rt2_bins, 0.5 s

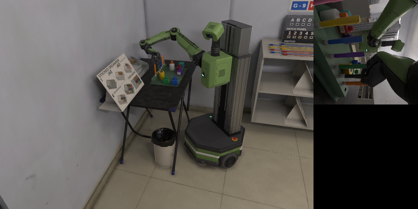R 386 -349 839, 30 71 -63, -82 53 20, 8, tips 15 35 124, 24 57 126, 6 59 126, -10 40 63. Base. Camera 1054 1443 1628, -29 -80 -53, -93 37 -6

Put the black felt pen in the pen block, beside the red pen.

0 127 129 155 127 128 111 255 128 128 128 128 128 128 128 128 128 128 129 124 128 128 128
